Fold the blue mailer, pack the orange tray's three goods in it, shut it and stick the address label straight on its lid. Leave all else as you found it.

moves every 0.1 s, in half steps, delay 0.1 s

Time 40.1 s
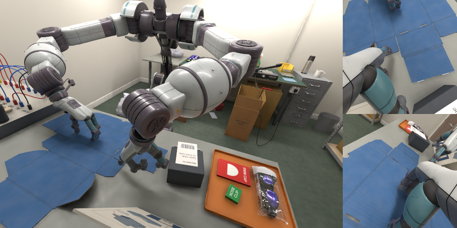C531 R417614390499600500594501466080t522508653i530608655m506608654e340538492 L493604341549587503585453477070t524474633i538323619m509446593e569524403

hold
L502500502
hold
hold
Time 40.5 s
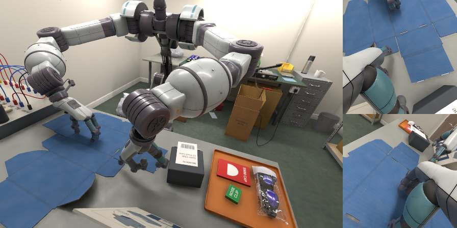C531 R417614390499600500594501466080t522508653i530608655m506608654e340538492 L493604341549587503585453477070t524474633i538323619m509446593e569524403

R505490517489502504500 L489476502
R508480538474504507500 L477452503
R512480562461504510500 L463440501499502504500
R515490577455504511500e451476588 L456452495498504510500
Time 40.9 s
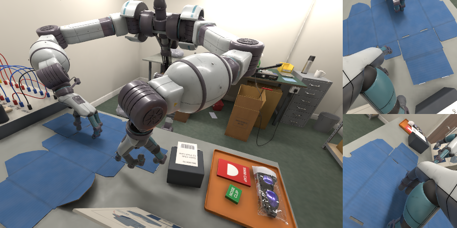C531 R418612394495599488593500463080t522508653i530608655m506608654e336536498 L490598341548587503585453477070t524474633i538323619m509446593e569522403

R519496575455504509500e460488586 L448468483499504516500
R519496565460504508500e472522586 L442484474498506520500
R517506555465504509500 L433492468497508524500e465508493
R509518537474502507500 L422490464494508529500e459510492
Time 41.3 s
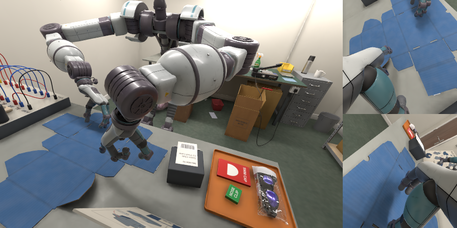C531 R421610408486590458592496461080t522507653i530608655m506608654e327535516 L478592337537593500590464474070t524474633i538323619m509446593e563521402

R504528521483500503500 L412486462493510533500e450516494
R500520508 L410488459493510533500e444522495
R502510502498500502500 L410492459493510533500e438524493
L413492458493510533500
